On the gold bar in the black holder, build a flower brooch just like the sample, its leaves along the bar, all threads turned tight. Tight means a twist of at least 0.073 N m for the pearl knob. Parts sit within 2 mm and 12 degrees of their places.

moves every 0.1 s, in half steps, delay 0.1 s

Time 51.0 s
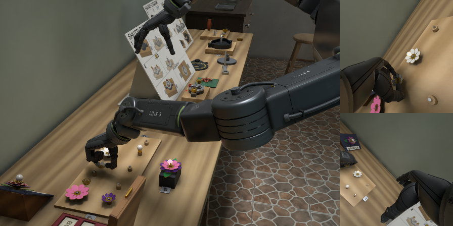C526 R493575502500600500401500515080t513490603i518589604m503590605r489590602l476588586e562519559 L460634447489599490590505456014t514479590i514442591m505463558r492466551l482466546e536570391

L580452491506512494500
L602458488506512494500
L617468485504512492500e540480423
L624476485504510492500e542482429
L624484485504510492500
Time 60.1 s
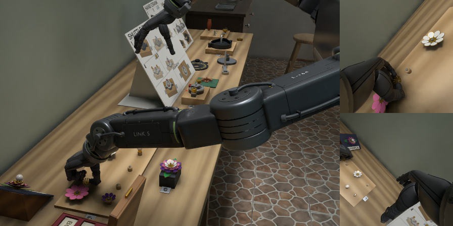C526 R493575502500600500401500515080t513490603i518589604m503590605r489590602l476588586e562519559 L452639436500600499590500457010t514478590i515446591m505463562r492466555l482467550e536571393

Lt500498500m500500497l501500498
L504496499m500500498r500500498l501500498
L504494499t500498499m500500498r500499498
L504492499t500498499i500503499l500499499
L503490501
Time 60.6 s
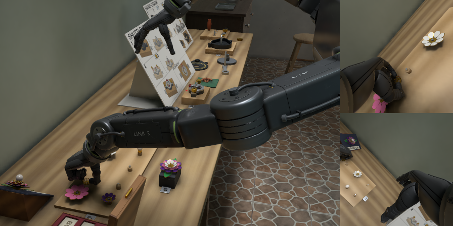C526 R493575502500600500401500515080t513490603i518589604m503590605r489590602l476588586e562519559 L452639435500600499590500457008t514476590i515447591m505463558r492466552l483467547e536571393

L504484502
L507474503
L516464502500502500500
L531456504500504500500
L557452506e516462444
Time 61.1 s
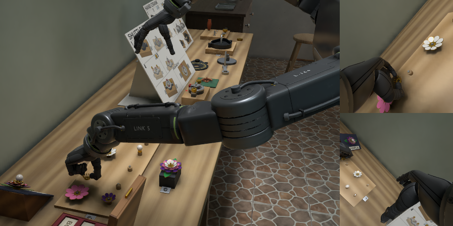C526 R493575502500600500401500515080t513490603i518589604m503590605r489590602l476588586e562519559 L453635436500600499590500457008t514476590i515447591m505463557r492466551l482466547e536569391

L579454510500504500500
L599460512502504499500
L607470513502504499500
L613476515502504499500
L613482515502504499500
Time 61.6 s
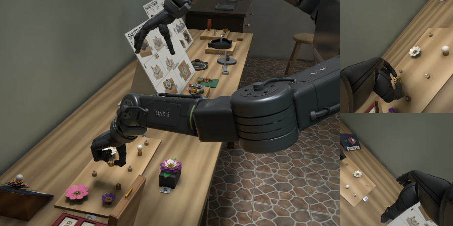C526 R493574501500600500401500515080t513490603i518589604m503590605r489590602l476588586e562519559 L471626438499600500589501454008t514476590i515447591m505463557r492466551l482466547e542562377

L615486515501506497500
L615492515
L615496515501504497500e531496463
L605500515501504497500
L591504512
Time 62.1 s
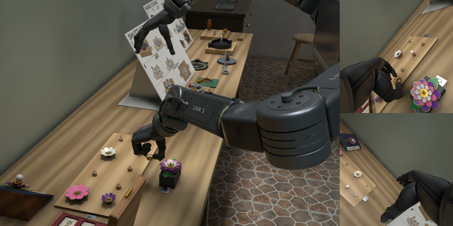C526 R493574501500600500401500515080t513490603i518589604m503590605r489590602l476588586e562519559 L494624441499600500588501452008t514476590i515447591m505463557r492466551l482466547e550561366

L568508508501504497500
L542514506499504498500
L521514503500506500500
L508512502
hold
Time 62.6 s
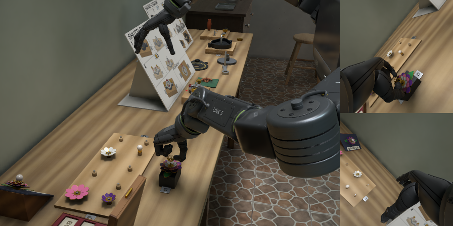C526 R493575501500600500401500515080t513490603i518589604m503590605r489590602l476588586e562519559 L505626442499600500586500449008t514476590i515447591m505463557r492466551l482466547e553562363

hold
L503500501
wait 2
L502500499507498496500
L501502497514496493500
L501508497514496493500
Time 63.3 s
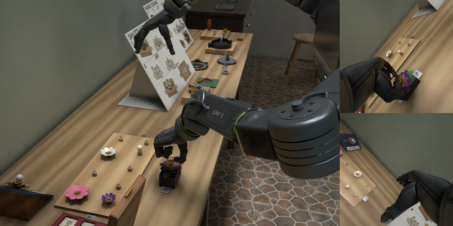C526 R493575501500600500401500515080t513490603i518589604m503590605r489590602l476588586e562519559 L505627442501600502586500449008t514476590i515447591m505463557r492466551l482466547e553563363

L500512500
L501512502
L501512502
hold
L503506501
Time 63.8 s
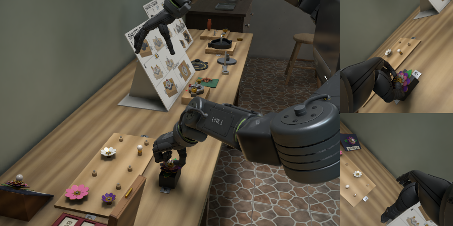C526 R493575501500600500401500515080t513490603i518589604m503590605r489590602l476588586e562519559 L505630442503600507587501450008t514476590i515447591m505463557r492466551l482466547e555564362

hold
hold
hold
Li500502500
Li500501500
Lt500501500i500499500
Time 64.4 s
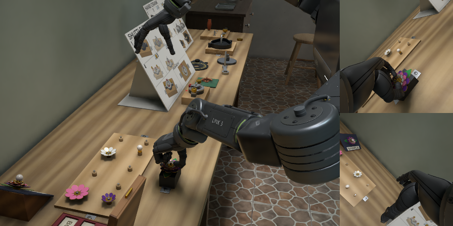C526 R493575501500600500401500515080t513490603i518589604m503590605r489590602l476588586e562519559 L505630442503600507587501450008t514476590i515447591m505463557r492466551l482466547e555564362

Lt500502500
Lt500503501i500498500
Lt500504501i500497500
Lt499504501i499495501
Lt499504500i499495500
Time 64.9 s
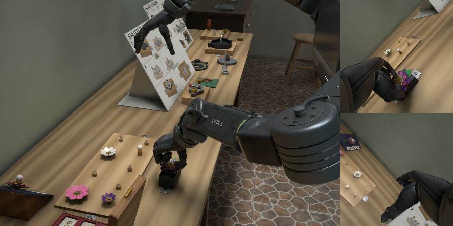C526 R493575501500600500401500515080t513490603i518589604m503590605r489590602l476588586e562519558 L505630442503600507587501450012t514479590i515445591m505463557r492466551l482466547e555564362

hold
Lt500503500
Lt500500499
L501496502t500498500i500501500
hold
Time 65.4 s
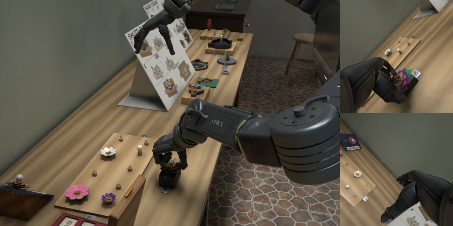C526 R493575501500600500401500515080t513490603i518589604m503590605r489590602l476588586e562519559 L505630442503600507587501450017t514482590i514441591m505463557r492466551l482466547e555564362

L503492501
L503490501
L503480501
L502472503i500499500m500500502r500500502l500500501
L497462509m500500503r500501502
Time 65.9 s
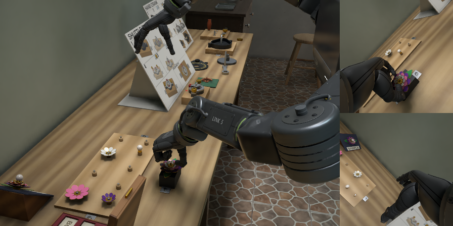C526 R493575501500600500401500515080t513490603i518589604m503590605r489590602l476588586e562519559 L505628442503600507587501450015t514480590i514442591m505463557r492466551l482466547e555564362

L491456515m500500504r500501503
L482462527l500500501
L479474533m500500502l500500501
L482486527r500500501l500500501
L491492515t501501500l500501502
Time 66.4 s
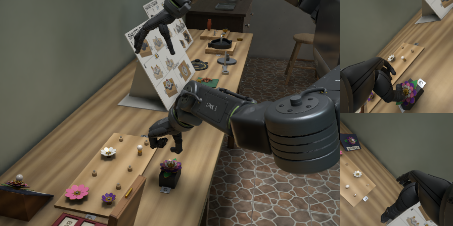C526 R493575501500600500401500515080t513490603i518589604m503590605r489590602l476588586e562519559 L501621446503600507587501450015t514480590i514441591m505464562r492467554l482466548e552561364

hold
hold
hold
hold
Lt500501501i500499502m500500501
Lt500505507i500493509m499499510
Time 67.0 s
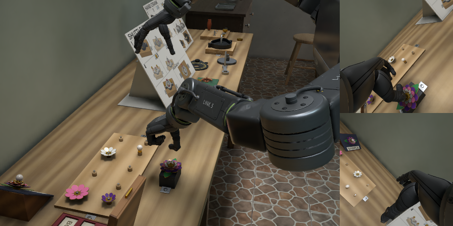C526 R493574501500600500401500515080t513490603i518589604m503590605r489590602l476588586e562519559 L501621447503600507587501450016t514481590i514441591m505464562r492467555l482467550e551561365

Lt500515513i501482514m499492527
Lt499525513i503475511m499468540
Lt500525507i505479505m501450533
Lt498516501i504490500m501460517
Lt499507498i503496499m501475502
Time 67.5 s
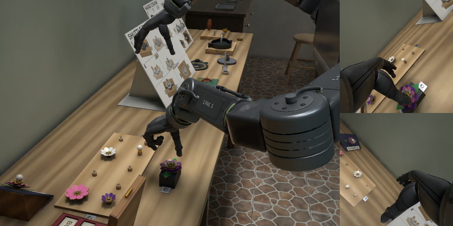C526 R493575501500600500401500515080t513490603i518589604m503590605r489590602l476588586e562519559 L501621447503600507587501450073t514507604i517413605m505428605r492467555l482467550e551561365

Lt499502499m500489499
hold
Li501497499
Lm500499500
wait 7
L501498504t500498501i500501500m500501500
L488500522498504501500t500489501i500506500m500506500e478492524
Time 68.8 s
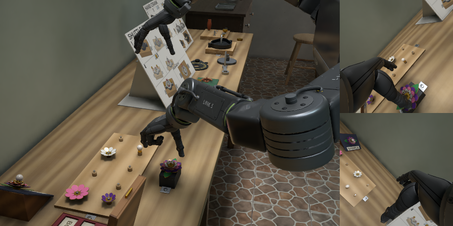C526 R493575501500600500401500515080t513490603i518589604m503590605r489590602l476588586e562519559 L501621447503600507587501450080t513510603i520412605m505411605r492467555l482467550e551561365

L473500539497506502500t500483501i500511500m500512500e464496543
L460502555495508503500m500512500
L457504562495510503500t500489500i500510500m500512500
L455506563495510503500t500489500i500512500m500512500
L457508562495510503500t500487500i500512500m500512500
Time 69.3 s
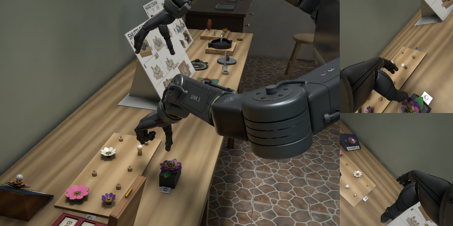C526 R493575501500600500401500515080t513490603i518589604m503590605r489590602l476588586e562519558 L495622455503600505584500446057t513494604i520425605m505424605r492467555l482467550e544561373

L457514562495510503500t500489500i500511500m500512500
L459518558496510505500t500497500i500505500m500510500
L470524546496510505500t500498500i500505500m500505500
L481524529496510505500i500501500m500501500
L493518514t500496499i500503499m500500499r499499499l500500499
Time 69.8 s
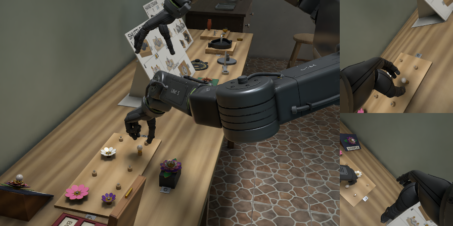C526 R493575502500600500401500515080t513490603i518589604m503590605r489590602l476588586e562519559 L485625467501600501580500440030t513482605i520438605m505440605r492467555l482467550e537563387

Lt500501500i500501500m501500500r500500501l501500500
Lt500497500i500503500m500503500r500499500l500500499
Lt500500501i500501500m500501500r500500501l500500501
Lt500498500
Lt500496499i500502499m500502499r500500499l500500499
Lt500498499i500500501m500501500r500500501l501500500
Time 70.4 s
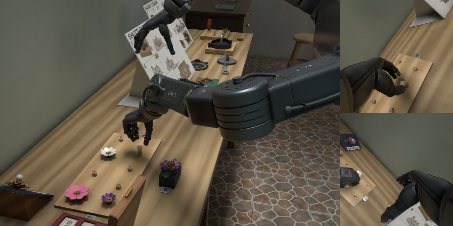C526 R493575502500600500401500515080t513490603i518589604m503590605r489590602l476588586e562519559 L484627469500600500578500438024t513479604i520442605m505441605r492466555l482467550e536564389

Lt500496499i500501500r500500499l501500499
Lr500500498l500500498
Lt500497500m500501500l500500498
Lt500502501r500500501l500500501
Lt500499500i500501500
Lt500503501i500500501m500500501
hold
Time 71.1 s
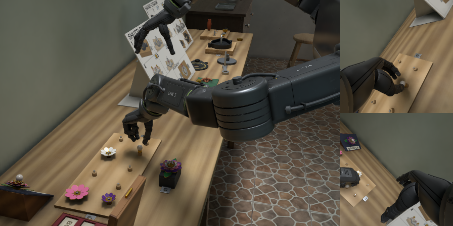C526 R493575502500600500401500515080t513490603i518589604m503590605r489590602l476588586e562519559 L484627469500600500578500438019t513476604i520444605m505443605r492466555l482467550e536564389

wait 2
L499506498500502500500
L498514497
L499520498500504500500
L502520499500502500500
L503518501
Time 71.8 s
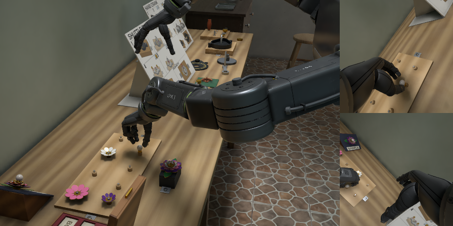C526 R493575502500600500401500515080t513490603i518589604m503590605r489590602l476588586e562519559 L483629469500600500578500437022t513478605i520443606m505443606r492466555l482467550e536565390

L503514501t500496500i500505500m500504500
L503510501t500494500i500507500m500506500
L502506499500500500500
Lt500494500i500507500m500506500
Lt500497500i500507500m500506500
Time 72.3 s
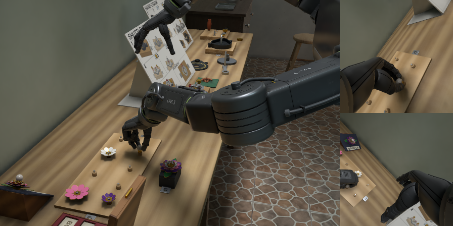C526 R493575502500600500401500515080t513490603i518589604m503590605r489590602l476588586e562519559 L484632469500600500577500437012t513473605i520449606m505448606r492466555l482467550e536567390

Lt500498499i500503499m500502499
Lt500493498i499503498m500503498r500500499l500500499
Lt500491497r500500497l500500498
Lt501490498i499504499m500503499
L503498501t501492498m500504499l500500498
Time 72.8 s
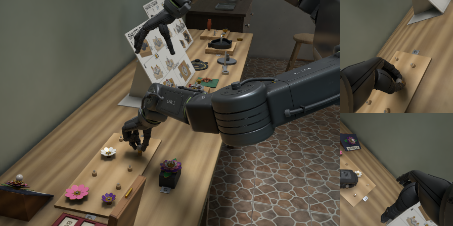C526 R493575502500600500401500515080t513490603i518589604m503590605r489590602l476588586e562519559 L483633468500600500577500437009t513472605i520451606m505450605r492466554l482467549e536567390

Lr500500498l500500498
L501496502
L501492502e496490505
L503488501r500499498l500499499
L503482501
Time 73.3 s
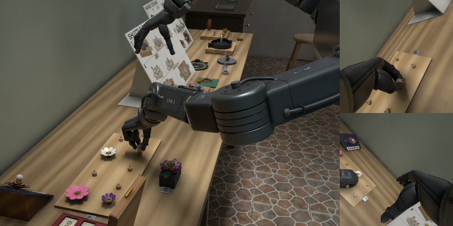C526 R493575502500600500401500515080t513490603i518589604m503590605r489590602l476588586e562519559 L483632469500600500577500437008t513472605i520452606m505450606r492466551l482467546e536567390

L505476497500492500500
L507468493500476500500
L515462486500462500500
L519464478500454500500
L525468472500450500500
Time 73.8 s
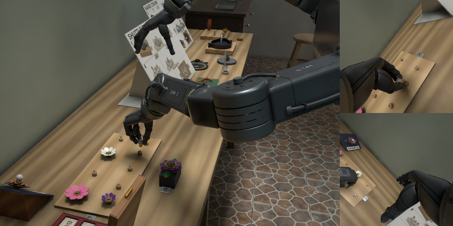C526 R493575502500600500401500515080t513490603i518589604m503590605r489590602l476588586e562519559 L485626467500600500586500448008t513472605i520452606m505450606r492465550l482466546e536564389

L528474470500450500500
L530478466500450500500e504494488
L530482466500452500500
L532486465500452500500e502490492
L532488465499452498500e498478497
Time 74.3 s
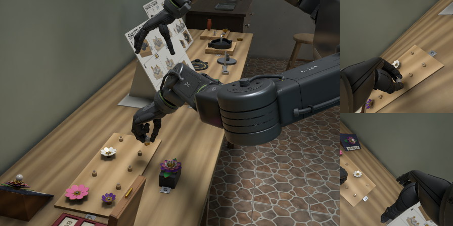C526 R493575502500600500401500515080t513490603i518589604m503590605r489590602l476588586e562519559 L490621460500600501598500482008t513472605i520452606m505450606r492465550l482466546e538564385

L534490464499450498500e494464502
L534492464497450499500e489452509
L534494464497450499500e489444512
Re499498498 L534496464497452499500e487428523
L534496464499452498500e486414530
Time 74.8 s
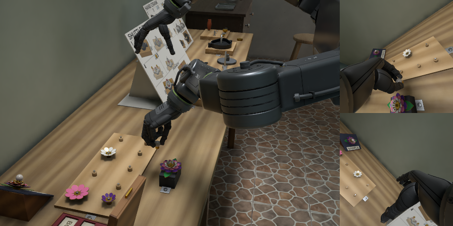C526 R493574502500600500401500515080t513490603i518589604m503590605r489590602l476588586e562519559 L497620453500600501598500518008t513472605i520452606m505450606r492465550l482466546e537556385

L534500461499450498500e488410539
L534500461499450498500e491414544
L531502460497450499500e494424545
L526506466497454499500e494446545
L518512476497458499500e493466543
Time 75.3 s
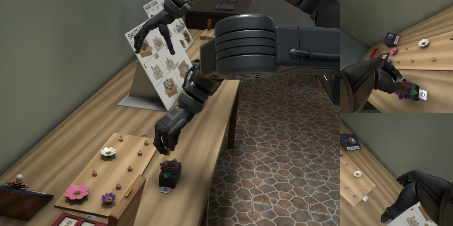C526 R493575502500600500401500515080t513490603i518589604m503590605r489590602l476588586e562518558 L504620445499600501586500551008t513472605i520452606m505450606r492465550l482466546e535539391

L511514488499470498500e493482536
L507512496499482498500e494488530
Le496492519
hold
hold
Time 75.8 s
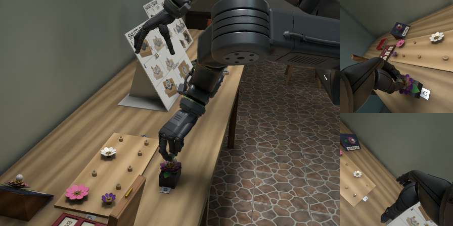C526 R493575502500600500401500515080t513490603i518589604m503590605r489590602l476588586e562518558 L505622443500600500576500565008t513472605i520452606m505450606r492465550l482466546e534534398

hold
L499502498e500496507
L499504498e499492510
L499506498e499488517
L502506499e498492516
L502508499e498494516
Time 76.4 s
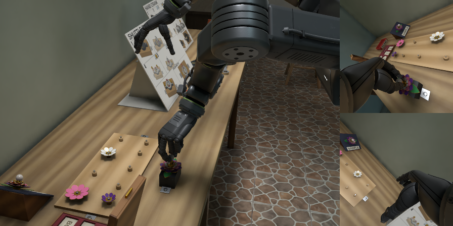C526 R493575502500600500401500515080t513490603i518589604m503590605r489590602l476588586e562518558 L505623443500600500576500565008t513472605i520452606m505450606r492465550l482466546e534533400

L502508499e498502511
L502506499e498506504
hold
L503502501
hold
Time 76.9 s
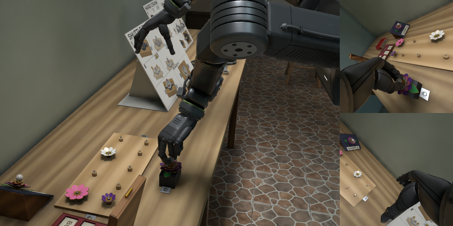C526 R493574502500600500401500515080t513490603i518589604m503590605r489590602l476588586e562518558 L505625443500600500576500565008t513472605i520452606m505450606r492465550l482466546e533532401

hold
hold
L503500501500542500500t502490497i499506498m500506497r499499499l500500499
L503500501500584500500t502489497l500499498
L504500499500616500500r500499498e530520389
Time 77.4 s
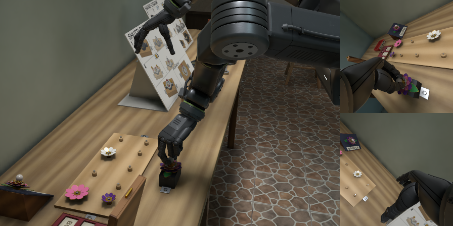C526 R493575502500600500401500515080t513490603i518589604m503590605r489590602l476588586e562518558 L505625443500600500583500556008t513472605i520452606m505450606r492465549l482466545e533532401

L506500501500628500500e545552358
L506500501500630500500e559576346
L503500498501630502500e567574365
L503500498503630501500e564558393
L503500498503628501500e545526434
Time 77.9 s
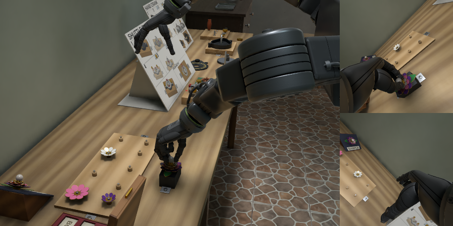C526 R493574501500600500401500515080t513490603i518589604m503590605r489590602l476588586e563519558 L505625443501600499595498468008t514471605i520452606m506450605r492464548l482465544e543541375

L503498501504610502500
L501498502504586502500
L498498501504568502500e483452533
L496498501501560502500e489488517
L497498502501570502500e505554485
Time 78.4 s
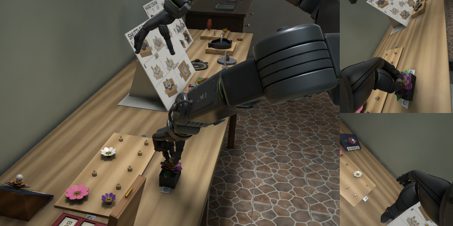C526 R493575501500600500401500515080t513490603i518589604m503590605r489590602l476588586e562518558 L506625442501600499550499414008t514472605i520453606m505451605r492464548l482465544e547538369

L498500501500586500500t499489497m500504499r499499499l500500499
L503498498502604499500
L504498499503618498500
L504498502503626498500
L504500502502630499500e446532581
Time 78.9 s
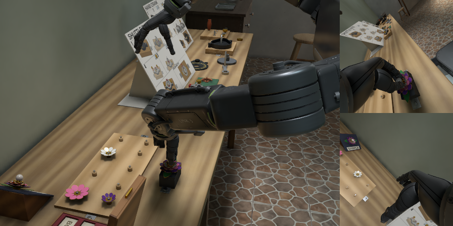C526 R493574501500600500401500515080t513490603i518589604m503590605r489590602l476588586e562518558 L505625442500600499485499401008t514471605i520452606m506450606r491463547l481465543e546551369

L504498502502620499500t500494498i499504499m500503499
L504498502500592500500t500499500i500501500m500501500
L504496502499542498500t500501500i500499500m500499500
L503496501497472499500t500501500i500498500m500498500e509492485
L503496498497414499500t499501500i500497500m500497500
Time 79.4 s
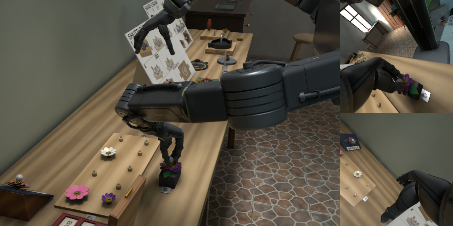C526 R493575502500600500401500515080t513490603i518589604m503590605r489590602l476588586e562518558 L505625443500600501428500430010t515474605i521451606m506449606r491463547l481465543e538556382

L503496498500378500500t500502500i500497500m500497500
L504496499500368500500t499504499i500494499m500496499r500501502l500501502e549468425
L503496501501372502500t499503499i499495499l500501503
L504496502501380502500t499501499i499497499m500499499r500502505l501502505e525430472
L504496502504396502500r501503504l501501504
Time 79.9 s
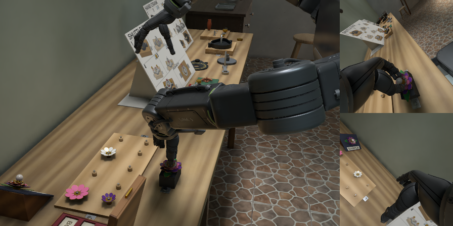C526 R493574501500600500401500515080t513490603i518589604m503590605r489590602l476588586e562518558 L505625442500600498505498400019t514477605i520445605m506445605r491464549l481466545e546550369

L505494504506412501500t499499500l501500503e501436509
L508494504504426499500r500501503l500500501e509486492
L508496504502426499500r500500502l500500501e515542476
L504498502500408500500l500500501e516582470
L497498499499384503500r500500501
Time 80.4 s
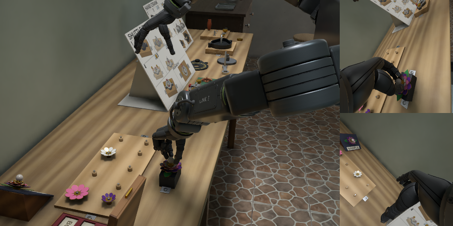C526 R493574502500600500401500515080t513490603i518589604m503590605r489590602l476588586e562518558 L506625443502600499562498422018t513476605i520445605m506445605r492467554l482467549e549543367

L494496499501368504500r500500501l501500501e481564522
L495494503502360506500e456534553
L499496506501360504500r500499501e435500586
Re499500498 L502498506499360503500e419448628
L502498503498360501500e419394668
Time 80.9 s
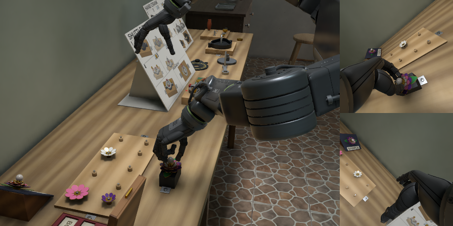C526 R493575501500600500401500515080t513490603i518589604m503590605r489590602l476588586e562518558 L505625443501600501600499506018t513476605i520445605m506445605r492466555l482467550e544554371

L499496498496364501500t500498500i500501500m500501500e436374683
L498492494494388502500t500495500i500504500m500499500e463400651
L499492496494422502500e483440605
L501496497496458501500t500495500i500504500e492474558
Lt500495500i500505500e497484535
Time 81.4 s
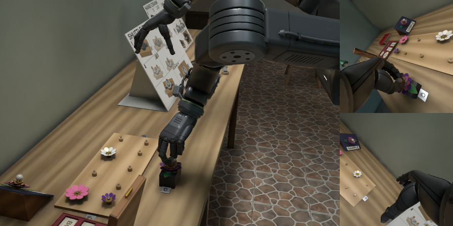C526 R493575502500600500401500515080t513490603i518589604m503590605r489590602l476588586e563518558 L505624443500600501565499576013t513472605i520448605m506444605r492466556l482467550e533535401

L501502497497494499500t500495500
Lt500498499i500501500e500488522
Lt501495498i500501499m499502500r500500499l500500499
Lt501494498i499502499r500500497l500500498
hold
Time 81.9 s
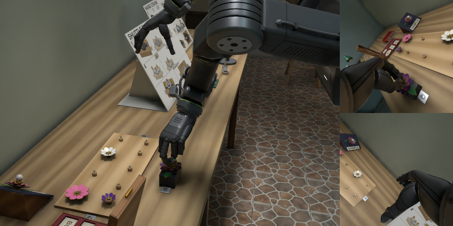C526 R493574502500600500401500515080t513490603i518589604m503590605r489590602l476588586e563518558 L505625443500600500561500579010t513470604i520450605m505445605r492466555l482467549e532532406

Li499504499m500502499l500500498
Lt500494498r500500498l500500498
Lt500493497m500502499r500500498
L502500499500520500500t501492497i499504498r500500498l500500498
L502500499500562500500i499505498m500502499r500500498e509482470
L503500498502604499500m500502500r500500498l501499498e517488431
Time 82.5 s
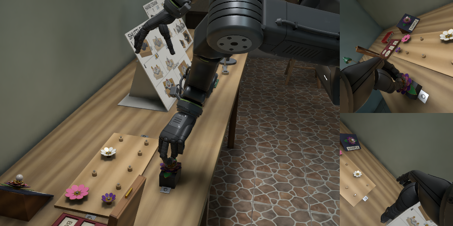C526 R493575502500600500401500515080t513490603i518589604m503590605r489590602l476588586e563518558 L505625443500600500566500575008t513469604i520450605m505447604r492466551l482467546e533531406

L503500498502630499500t500492498r500500498e527516384
L505500497502638499500e540550347
L503500498501640502500r500499498l500499499e556572334
L502500496501640502500e568576345
L502500496501640502500e567562377
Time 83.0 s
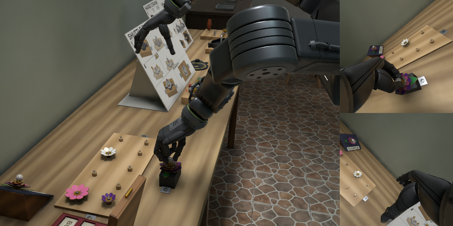C526 R493574501500600500401500515080t513490603i518589604m503590605r489590602l476588586e563518558 L505625443502600499600498493007t512468604i520450605m505447605r492466548l482465544e539535384

L499500496502628503500e553538417
L499500498505604504500m500502499r499499499l500500499e530512459
L500500500504580502500
L500500500503564501500e489456524
L498500501501558502500e483456533
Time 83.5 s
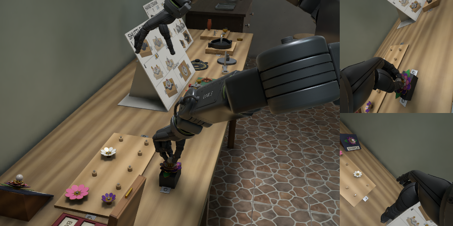C526 R493574501500600500401500515080t513490603i518589604m503590605r489590602l476588586e562518558 L506625442501600499564499423007t512469604i520451605m505447604r491465547l482465543e548542368

L496500501501560502500e494504506
L497500502501568502500
L500500500502576499500e506592477
L502500499502584499500
L502500499502602499500
